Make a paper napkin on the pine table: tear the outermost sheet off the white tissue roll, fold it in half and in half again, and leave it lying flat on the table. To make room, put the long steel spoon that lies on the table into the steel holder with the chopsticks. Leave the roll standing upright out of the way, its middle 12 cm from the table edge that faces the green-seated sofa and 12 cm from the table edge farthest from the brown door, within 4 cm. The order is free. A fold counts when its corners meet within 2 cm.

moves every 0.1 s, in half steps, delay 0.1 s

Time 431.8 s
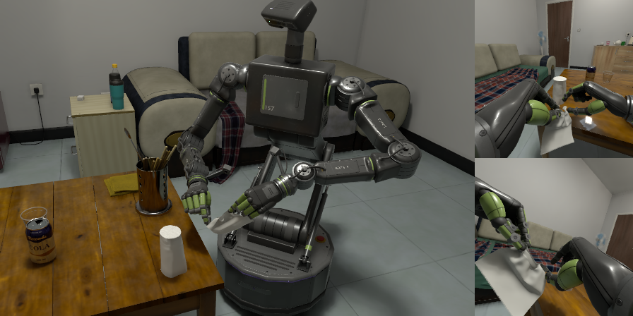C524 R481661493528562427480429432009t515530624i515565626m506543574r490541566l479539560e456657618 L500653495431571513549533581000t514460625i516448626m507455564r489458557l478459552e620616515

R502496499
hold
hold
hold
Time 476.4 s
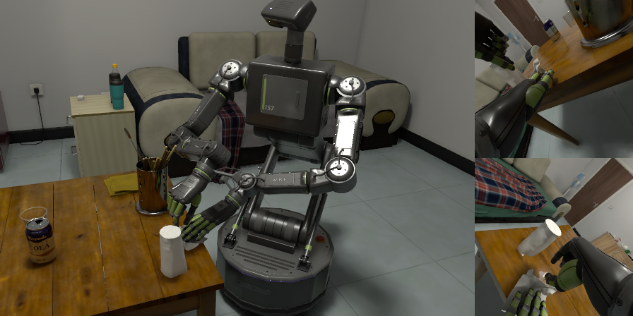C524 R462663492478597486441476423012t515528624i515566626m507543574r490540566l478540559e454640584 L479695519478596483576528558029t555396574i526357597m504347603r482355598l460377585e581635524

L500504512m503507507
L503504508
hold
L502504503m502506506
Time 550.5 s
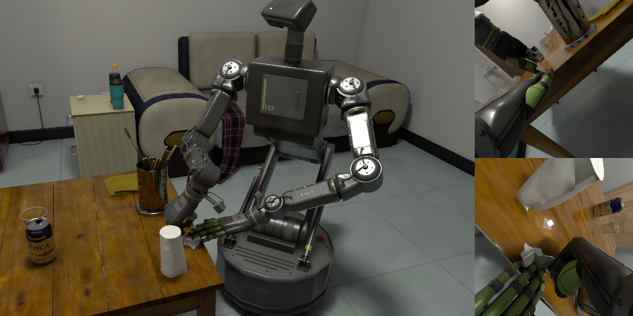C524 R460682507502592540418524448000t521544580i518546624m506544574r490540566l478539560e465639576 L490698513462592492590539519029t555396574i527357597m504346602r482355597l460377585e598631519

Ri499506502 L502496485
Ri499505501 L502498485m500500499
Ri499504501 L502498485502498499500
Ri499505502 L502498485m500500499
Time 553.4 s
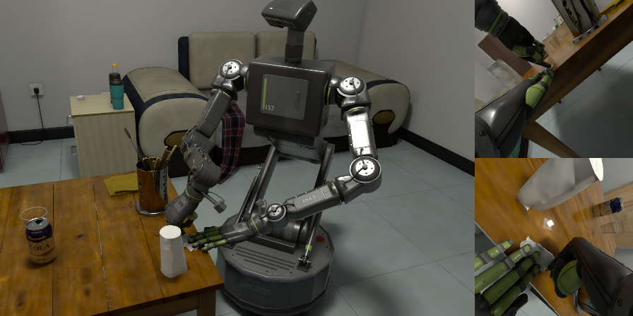C524 R461682507502592539418524448000t521544580i517548625m506544574r490540566l478539560e465639576 L490700505460591491589541519031t555396574i527356596m504345600r482354596l460377585e598632520

Li500503503m501506507
Li500502502m501507507
R500498500 Li500503503r500504505
R500496500 Lm500507507
R498490501i499506502 Lm500507508
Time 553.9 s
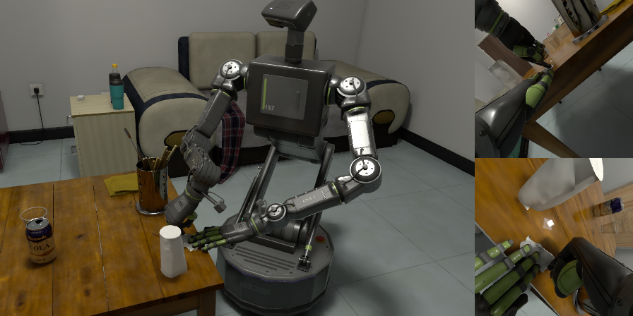C524 R461681507502592540418524448000t521544580i517548625m506544574r490540566l478539560e465639576 L490700505460591491589541519030t555396574i527356596m505346601r482355597l460377585e598632520

R500478500 Lr500505505
R502468496i500499500 Lm500507508
R504462488i501495499
R505462481
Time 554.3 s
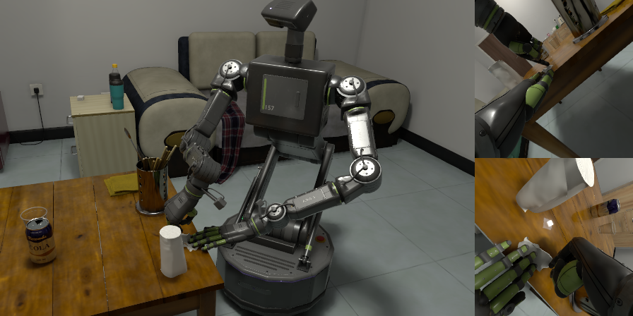C524 R461678507502592540418524448000t521544580i516553626m506544574r490540566l478539560e465638575 L490700505459591491589542519029t555396574i527357597m505346601r482355597l460377585e598632520

R508464474i500497499 Lm500508508
R508468471 Li499502503
R505476478
R504484488 Li499502502
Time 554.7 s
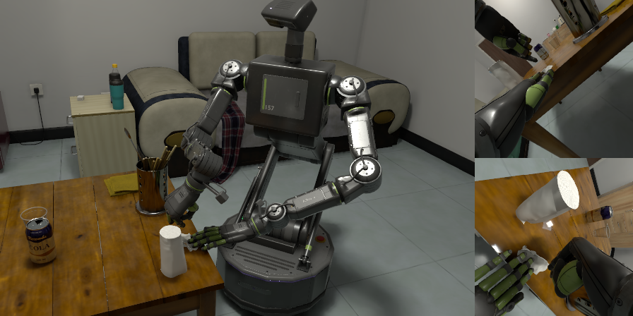C524 R462670501502592540418524448000t521544580i517548625m506544574r490540566l478539560e467632569 L490700505459591491589542519029t555396574i527357597m505346601r482355597l460377585e598632520

Li500501501
R500498500
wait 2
L505512504
L504508507504496491500
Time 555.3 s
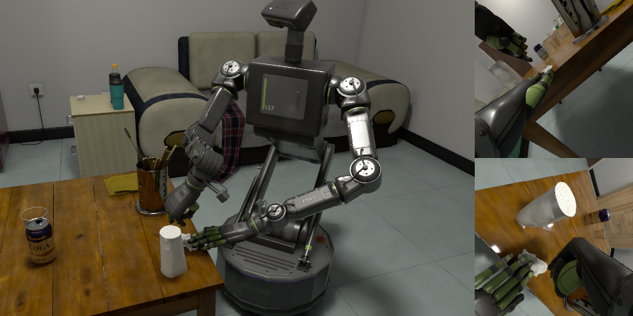C524 R463668500502592540418524448000t521544580i517548625m506544574r490540566l478539560e468631567 L490700505459591491589542519029t555396574i527357597m504346601r482355597l460377585e598632520

L505504511505492485500
L504500514506486482500m500508509
L503502520507480481500
L498504523507476484500r501503504
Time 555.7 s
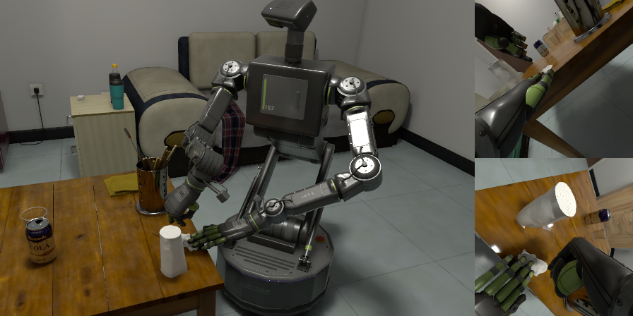C524 R463668500502592540418524448000t521544580i517548625m506544574r490540566l478539560e468631567 L490698506464593490590537525029t555396574i527357598m505346601r482355598l460377585e597629518

L496508524506474487500i500501500m500509509
L492508526505472490500
L490510525505470490500
L489510523505470492500i500499500m499510509
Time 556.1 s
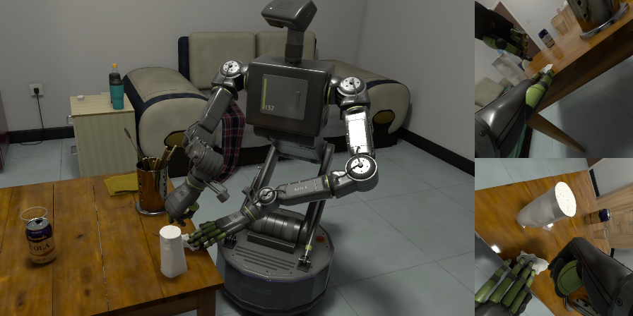C524 R463668500502592540418524448000t521544580i517548625m506544574r490540566l478539560e468631567 L489697510471595486585532542029t555396574i526358597m505346601r483355598l460377585e594631519

L489510523505470492500m499510510
L488508522505470492500
L487508520504470495500
L486510518504470495500m499510510
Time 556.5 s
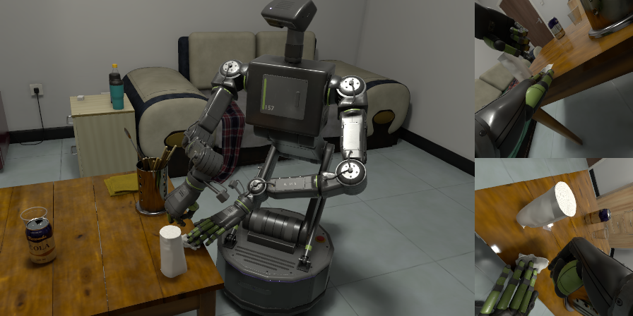C524 R462668500502592540418524448000t521544580i517548625m506544574r490540566l478539560e468631567 L485697515476595481574531560029t555396574i527357597m505346601r483355598l460377585e588637524

L484508517504470495500i500500499r500503503
L484508517506472494500
L488508515507474496500r500503502
L491508512505480497500m498509510
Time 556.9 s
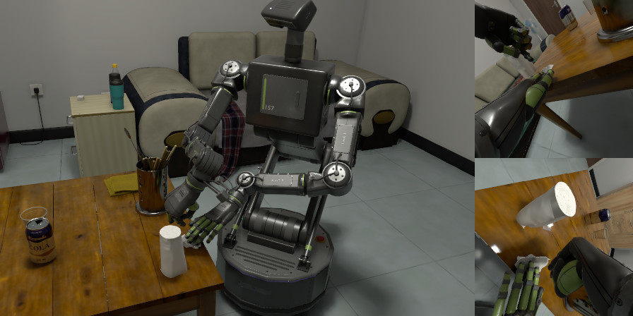C524 R462668500502592540418524448000t521544580i517548625m506544574r490540566l478539560e468631567 L481696518480595477560531574029t555396574i527357597m505347602r483356599l460377585e579642530

L495508508504486495500
Lr500502502
Lm499510510
hold
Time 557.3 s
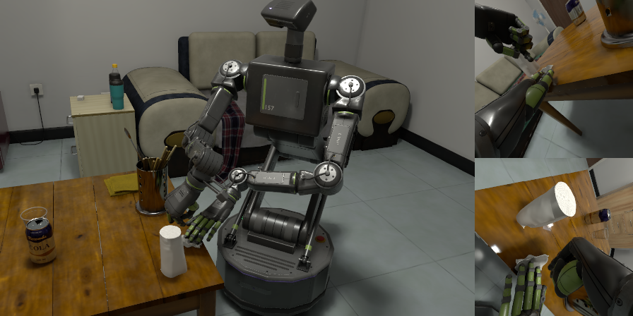C524 R462668500502592540418524448000t521544580i517548625m506544574r490540566l478539560e468631567 L479696519483595475552531580029t555396574i527357596m504347602r483357598l460377585e574644533

Lr500501501
L501498502500500500500m499510509r500500501
L503496501503500498500
L506494501508500497500r500499499
L510484501508502497500m500506505r500499498
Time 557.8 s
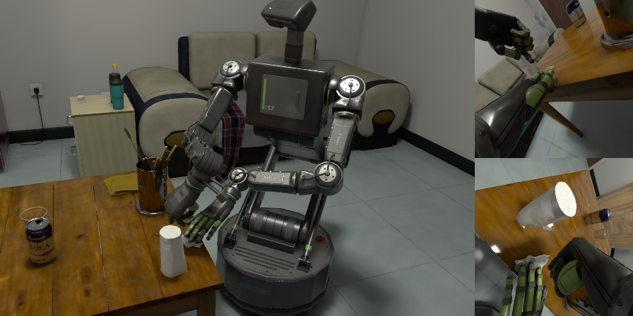C524 R462668500502592540418524448000t521544580i517548625m506544574r490540566l478539560e468631567 L479695519483595474552531579028t555396574i527357596m503350605r483357599l460377585e574643533

L514478496503510498500m500504504
L520482490502520499500r500499499
L526486489502530499500m501494495
L532490487500534500500m501493494
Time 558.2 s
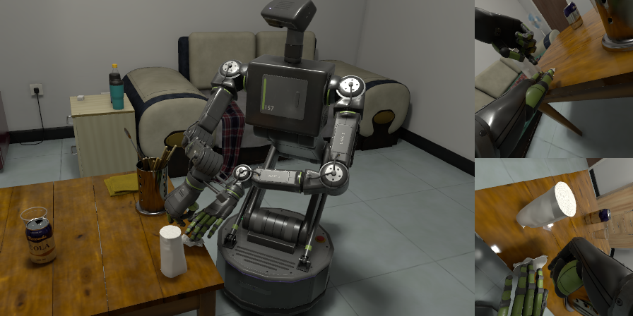C524 R462668500502592540418524448000t521544580i517548625m506544574r490540566l478539560e468631567 L482692518482596478559529576025t555396574i527357596m504354609r483356597l460377585e579641529

L531492486500536500500m501494494e557464463
L531494486500536500500e552460463
L528494485500536500500
L527498483500536500500
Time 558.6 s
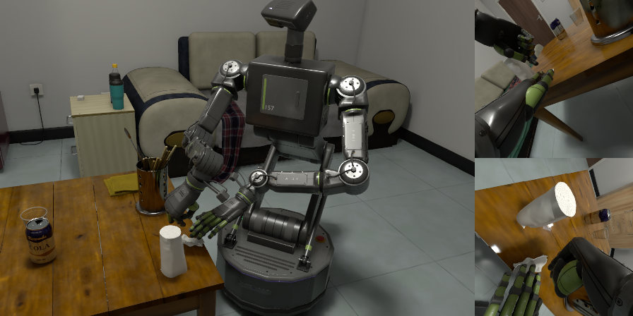C524 R462668500502592540418524448000t521544580i517548625m506544574r490540566l478539560e468631567 L488691515477596483577528557029t555396574i527357596m505347603r483355597l460377585e592634521

L522498479499536503500
L521498477499536503500
L520498478500538500500
L519500477500536500500
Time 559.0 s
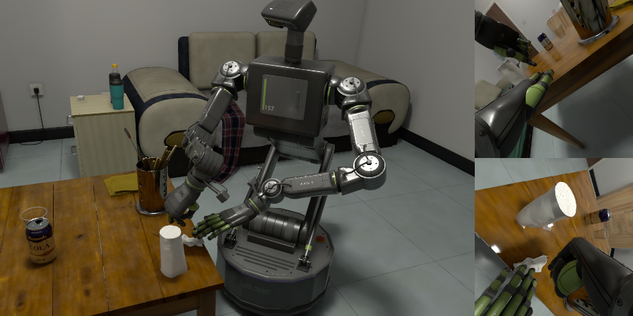C524 R463668500502592540418524448000t521544580i517548625m506544574r490540566l478539560e468631567 L493691511473596490589529534029t555396574i527357596m505347602r483355597l460377585e600625516

L516500473501536502500
L511500472501536502500
L506500468499536503500
L503502467501536502500
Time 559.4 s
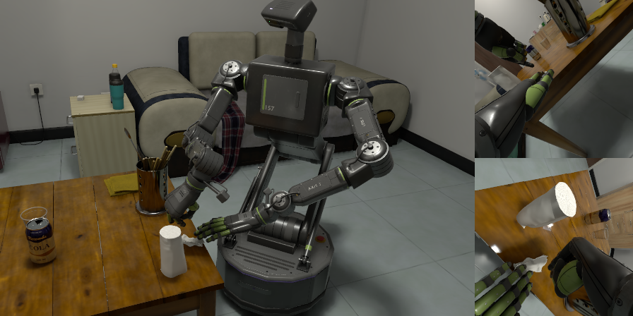C524 R463668500502592540418524448000t521544580i517548625m506544574r490540566l478539560e468631567 L497691505470595498595530508029t555396574i527357596m505347602r483355597l460377585e597611510

L503502470501532502500
L501500478501524502500
L503500489500514500500
L500498496500506500500
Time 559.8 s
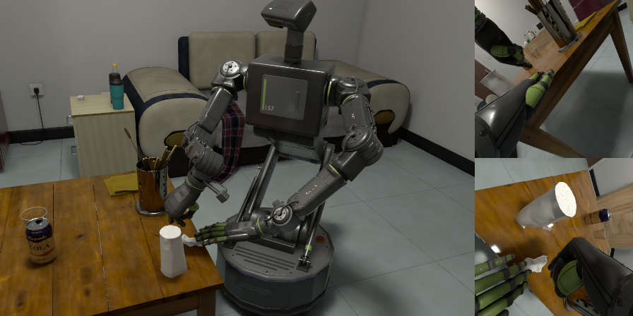C524 R462668500502592540418524448000t521544580i517548625m506544574r490540566l478539560e468631567 L497692498469595505594532486029t555396574i527357596m505347602r483355597l460377585e587604509

hold
hold
L501498502
L499498503
L493498504
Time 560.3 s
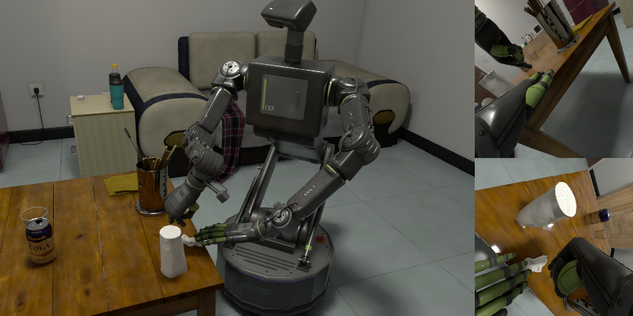C524 R463668500502592540418524448000t521544580i517548625m506544574r490540566l478539560e468631567 L497692498469595506593532483029t555396574i527357596m505347602r483355597l460377585e585604509

L485498509
L472498512
L466502514498502501500
L471506511
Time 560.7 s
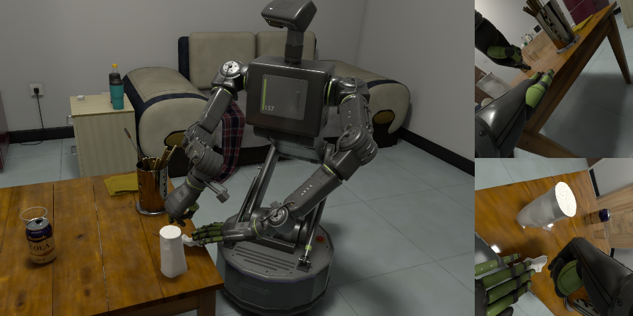C524 R463668500502592540418524448000t521544580i517548625m506544574r490540566l478539560e468631567 L494692499469595506593532483029t555396574i527357596m505347602r483355597l460377585e583604509

L482510509e488526507
L490514504
L496514500
L499508503
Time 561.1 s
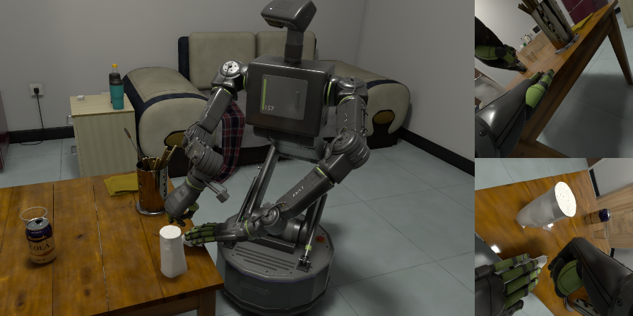C524 R462668500502592540418524448000t521544580i517548625m506544574r490540566l478539560e468631567 L489695501469595506593532482029t555396574i527357596m505347602r483355597l460377585e579608511

L501504502
hold
hold
hold
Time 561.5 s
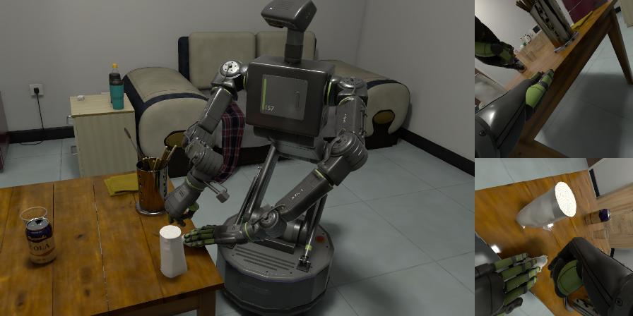C524 R462668500502592540418524448000t521544580i517548625m506544574r490540566l478539560e468631567 L489697501468595506593532482029t555396574i527357596m505347602r483355597l460377585e579610511

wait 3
L500500500
L500504500
L501504502
L501504502m499501501
hold
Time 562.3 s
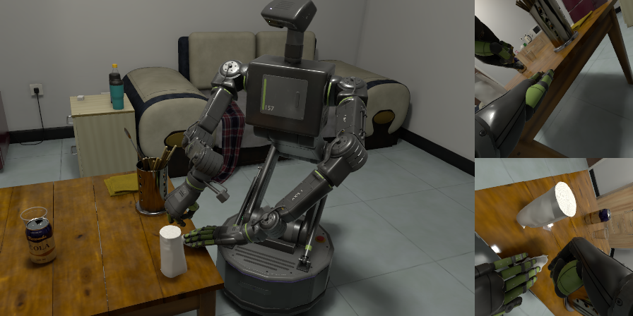C524 R462668500502592540418524448000t521544580i517548625m506544574r490540566l478539560e468631567 L489697501468595506593533482030t555396574i527357596m505345600r483355597l460377585e579611512

L499502503500498500500m499502503
L501502506499494498500m500503503
L500502512499488498500m500503504
L500502519501482497500i500501502m500504504r500501502
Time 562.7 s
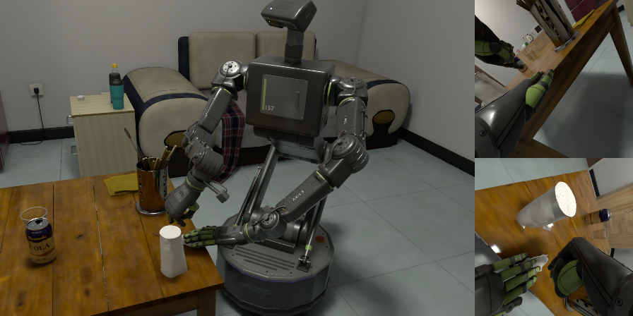C524 R462668500502592540418524448000t521544580i517548625m506544574r490540566l478539560e468631567 L489698501467594505593533485030t555396574i527356596m504345600r483354596l460377585e580612512

L502504522502476499500m500504505
L501504525500474500500i500500501m500505505r500502502
L501504525499474498500r500501501
L499504524501474497500i501499499m500505505r500502502
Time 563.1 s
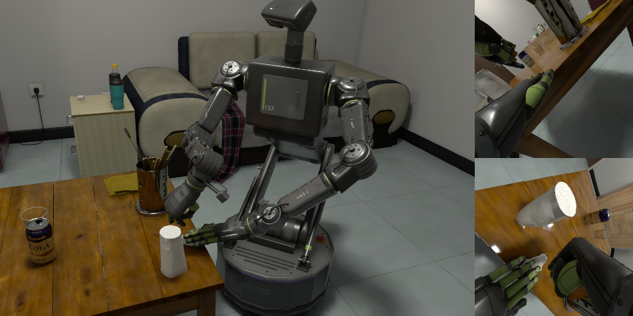C524 R463668500502592540418524448000t521544580i517548625m506544574r490540566l478539560e468631567 L489698506466594499594534502030t555396574i527356597m504345600r482354597l460377585e587616512

L499504524501474497500i500501500m500505506
L499504524501474497500
L499504524501474497500m500506506r500502502
L497506525501474497500m500506507
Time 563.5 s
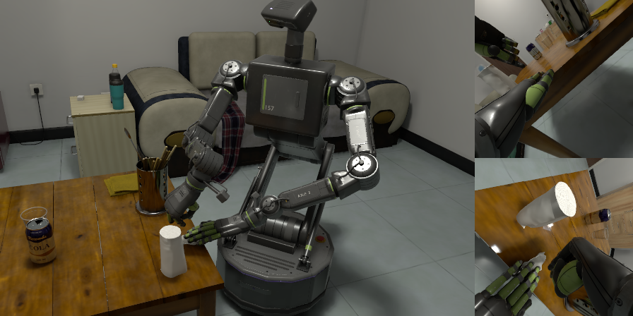C524 R463668500502592540418524448000t521544580i517548625m506544574r490540566l478539560e468631567 L488698511467594493592534520030t555396574i527357597m504345600r482355597l460377585e595628517

L496506524501472497500r500502502
L494506525501472497500m500506507
L493506523501472497500
L492506521502472496500m500507507
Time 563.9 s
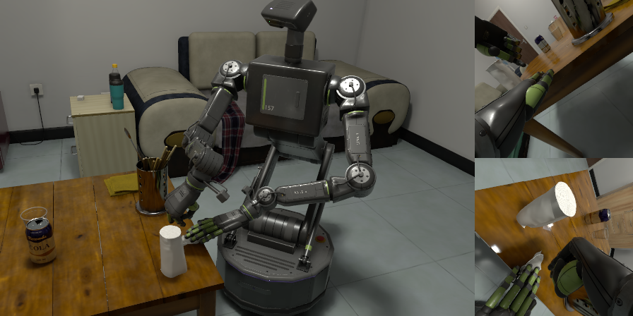C524 R463668500502592540418524448000t521544580i517548625m506544574r490540566l478539560e468631567 L486698515468594486586534537030t555396574i527357597m504345601r482355597l460377585e596640525

L492506521502474496500
L494508520502476496500m499507508
L494506518502478496500m499507508r500502503
L496506512502484496500m499508509
